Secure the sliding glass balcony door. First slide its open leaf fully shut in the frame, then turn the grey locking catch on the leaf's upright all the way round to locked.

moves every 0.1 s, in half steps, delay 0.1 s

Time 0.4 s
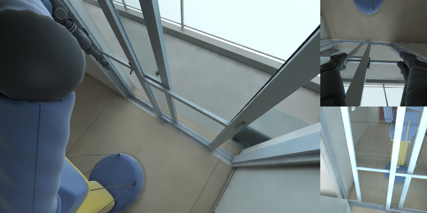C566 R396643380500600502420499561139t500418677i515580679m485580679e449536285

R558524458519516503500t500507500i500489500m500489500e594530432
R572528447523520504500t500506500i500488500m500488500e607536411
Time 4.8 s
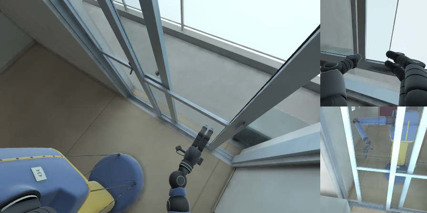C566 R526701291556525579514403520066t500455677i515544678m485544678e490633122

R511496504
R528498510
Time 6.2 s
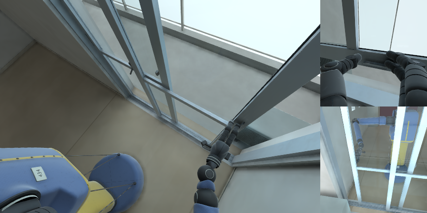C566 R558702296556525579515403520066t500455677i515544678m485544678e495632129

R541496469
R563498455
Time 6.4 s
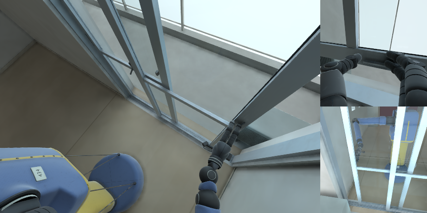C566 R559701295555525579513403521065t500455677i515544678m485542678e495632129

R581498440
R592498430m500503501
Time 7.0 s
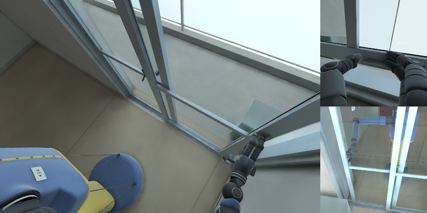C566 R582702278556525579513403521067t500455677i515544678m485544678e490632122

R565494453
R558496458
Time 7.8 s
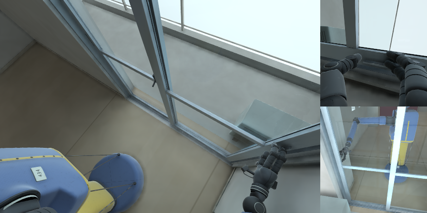C566 R597702267556525579513403521066t500455677i515544678m485543678e489632121

R518496487
R518496485
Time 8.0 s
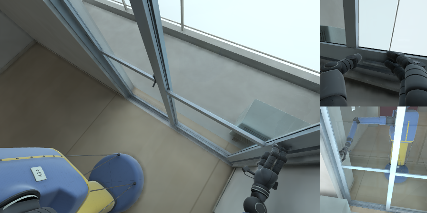C566 R598702267556525579512403521066t500455677i515544678m485543678e489632121

R518496487
R518496487m500504501
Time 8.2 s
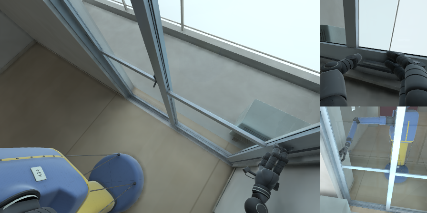C566 R599702266556525579512403521066t500455677i515544678m485543678e489632121

R518496487
R520496487
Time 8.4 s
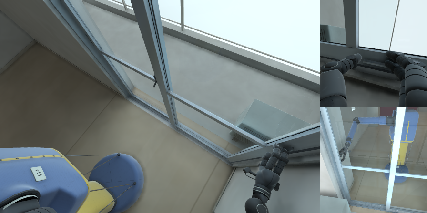C566 R599702266556524579512403522066t500455677i515544678m485543678e489632121

hold
hold
R509496492m500505501
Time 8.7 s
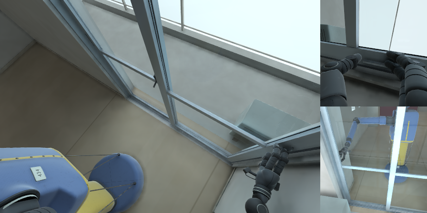C566 R599702266556524579511403522066t500455677i515544678m485543678e489632121

R498494498
R473494511
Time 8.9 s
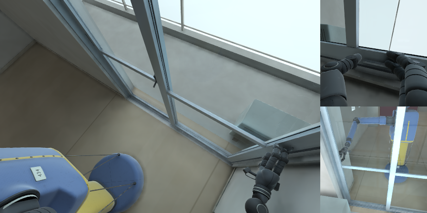C566 R599702266556524579511403522066t500455677i515544678m485544678e489632121

R443494522t500504500i500496500m500497500
R410492529t500512500i500488500m500488499e485506484
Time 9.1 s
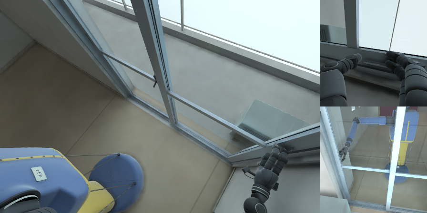C566 R597702266557525579513403521067t500455677i515544678m485546679e489631120

R391492528t500512500i500488500e482508479
R385494529504500499500t500513500i500488500m500487500e487504484
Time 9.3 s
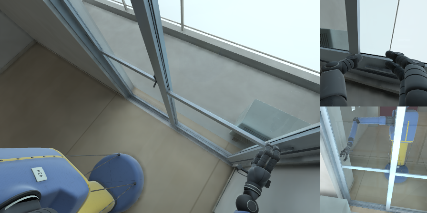C566 R589702269557525578514403521059t500459677i515540678m485542679e487632118

R385500529506500497500t500506500i500495500m500488500e495502495
R390502535507498495500t500506500i500495500m500495500e503502504
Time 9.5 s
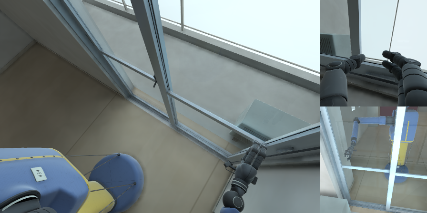C566 R577701273557524578514403520043t500467677i515532678m485534678e485632116

R395502542509498492500i500496500m500495500e515502520
R397502550511498492500t500508498i500494499m500496499e528502536
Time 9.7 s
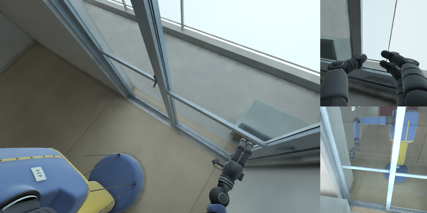C566 R565702276558521579512402517035t500471677i515529678m485528678e485632115

R398504556511500494500t500501500i500498500m500497500
R400504559511500494500t500499500m500499500
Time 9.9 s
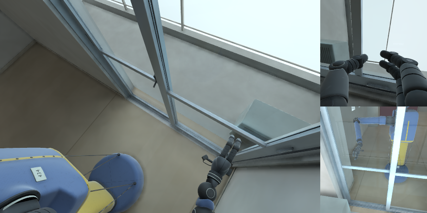C566 R554702282558517580510401514030t500474677i515526678m485527678e488633119

R401506563509500492500
R403504565509500492500
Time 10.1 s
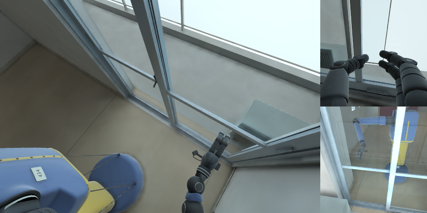C566 R544703288558513580508401510028t500474676i515525678m485525678e493633125

R404506567511500492500e562522613
R404504567511500492500e563528631
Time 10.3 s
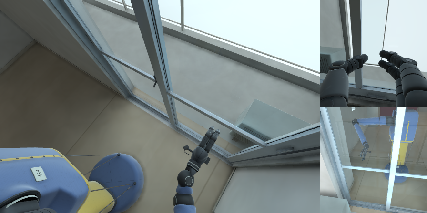C566 R534704295558509581505400508030t500473677i515525678m485525678e499634135

R404504567511500492500e556540639
R404506567511500492500e548550642
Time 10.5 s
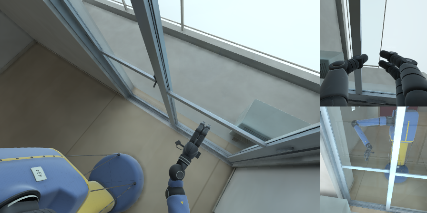C566 R524704302558505581503400504030t500473677i515526678m485525678e505637148

R407506564509500492500e536560642
R427504551507502495500
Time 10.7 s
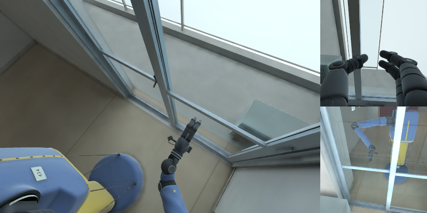C566 R514705308558501581501400501030t500473677i515526678m485525678e510642163

R447500535507502495500
R456500528505500495500e501548553
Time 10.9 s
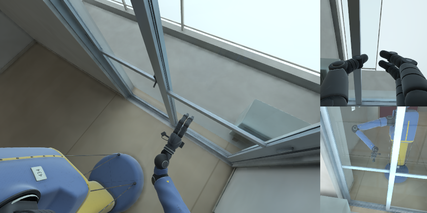C566 R506706314558498581499400499030t500473677i515526678m485525678e513648175

R458498527505500495500e494556527
R460498527506500497500e488566510
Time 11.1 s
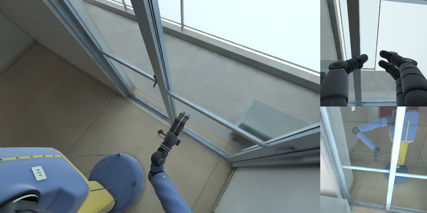C566 R502706317558496581498400497030t500473677i515526678m485525678e513653181

R458500527506500497500e482574503
R456500528e478576504
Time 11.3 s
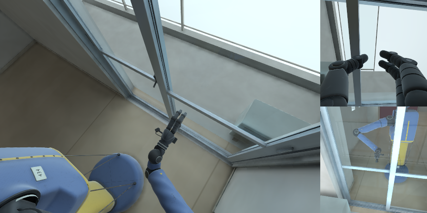C566 R497706320558494581497400495030t500473677i515526678m485525678e512660183

R456502530503500495500e477576506
R456502530505500495500e477574508
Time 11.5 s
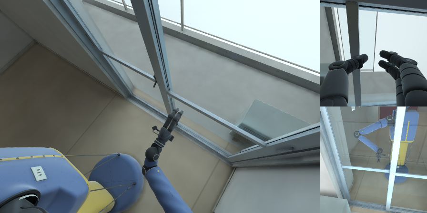C566 R493706323558493581496400494030t500473677i515526678m485525678e510668184

R451500533505500495500e470580515
R442500538507500495500e465590522
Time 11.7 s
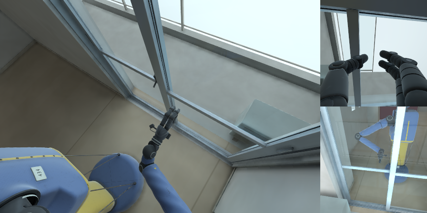C566 R489707327558491581494400492030t500473677i515526678m485525678e507677186

R434502543507500495500e458598527
R423504549507500495500e449606537
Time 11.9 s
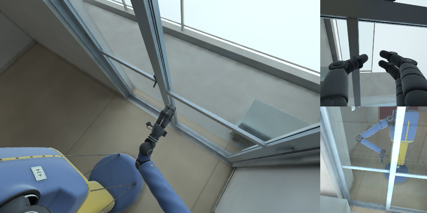C566 R483707331558488580493401490030t500473677i515526678m485525678e503687188

R412504557e434618540
R414504557504500497500e424616533
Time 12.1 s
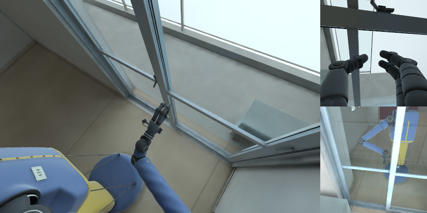C566 R476707336558485580491401488030t500473677i515526678m485525678e498698193

R427502549e424602521
R447500533e441574510
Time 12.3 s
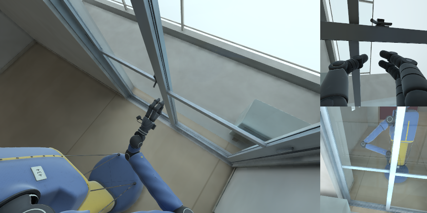C566 R466708342558484580490401487030t500473677i515526678m485525678e489712197

R465500520e462546504
R481498509e484518499
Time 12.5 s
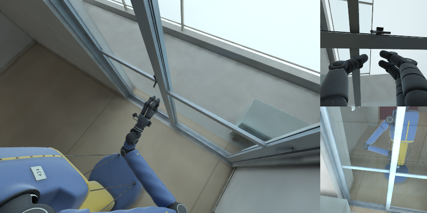C566 R461709346558484580490401487030t500473677i515526678m485525678e481721199

R492496503
R496498501
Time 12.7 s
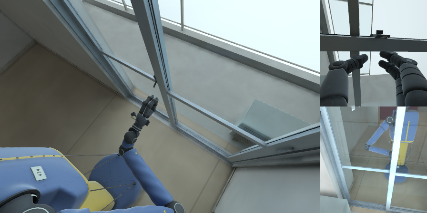C566 R459709348558484580490401487030t500473677i515526678m485525678e479724200

hold
hold
hold
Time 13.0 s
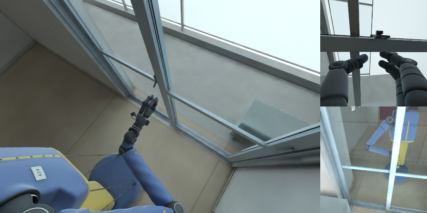C566 R458709348558483580490401487030t500473677i515526678m485525678e479724200

hold
R498498498
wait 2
R493496505e495506497
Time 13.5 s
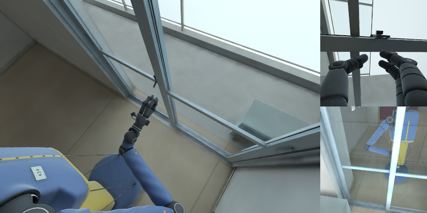C566 R459709348558483580490401487030t500473677i515526678m485525678e479723199

R490496516e484518501
R483496531e469532509
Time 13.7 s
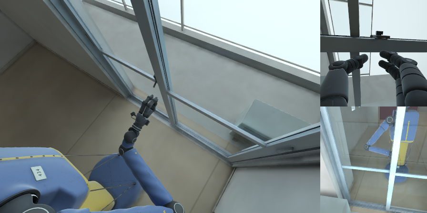C566 R458709349558483580490401487030t500473677i515526678m485525678e478724199

R477496544e455544520
R475496555e441554522
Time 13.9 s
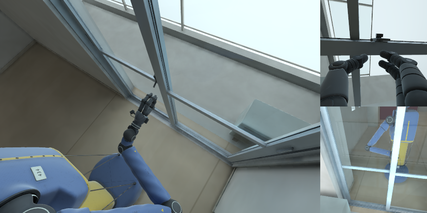C566 R456708353558483580490401487030t500473677i515526678m485525678e475728201

R479496556e437554521
R490496550e459534523
